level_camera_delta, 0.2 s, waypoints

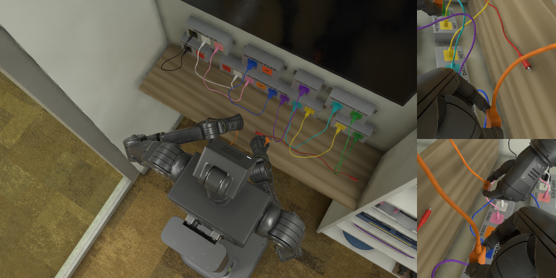R 126 1478 512, 60 59 53, -66 0 75, 7, tips 17 25 104, 14 53 106, 6 38 52, -9 36 47, -18 35 42. L 12 1525 630, 9 72 68, -99 -1 14, 8, tips 12 -25 104, 13 -53 106, 6 -38 53, -8 -36 47, -18 -35 42. Base. Camera 2504, -7 94 34, 100 7 0

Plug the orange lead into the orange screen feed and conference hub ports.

R486461556499492502493t499522492i502479492m500500500r500499500l500500500 L523495532498517500492t503479493i503519493m500500500r500501501l501501501 B500500500
